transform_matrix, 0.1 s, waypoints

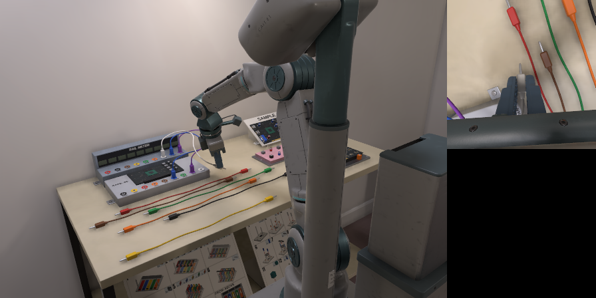R 550 -50 60, 13 -24 -96, -93 31 -20, 11. Base. Camera -393 517 570, 78 -49 -39, -55 -84 -5
matrix: -0.349 -0.929 0.126 0.550 -0.919 0.312 -0.241 -0.050 0.185 -0.200 -0.962 0.060; gripper: 0.011
base: 0.000 0.000 0.000

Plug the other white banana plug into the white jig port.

matrix: -0.468 -0.866 0.175 0.553 -0.881 0.444 -0.163 -0.046 0.063 -0.230 -0.971 0.070; gripper: 0.000
